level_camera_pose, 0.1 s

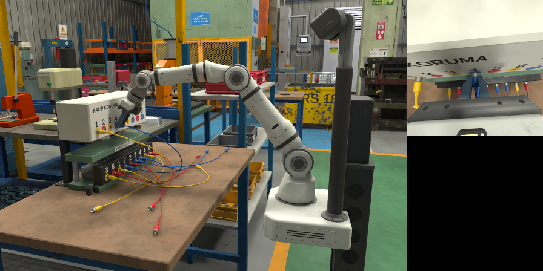R -354 280 1503, -52 84 17, 32 1 95, 14. Base. Camera 1381, 0 22 98, 100 1 0
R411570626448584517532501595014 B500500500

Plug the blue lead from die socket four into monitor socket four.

R412570625449584517532501595026
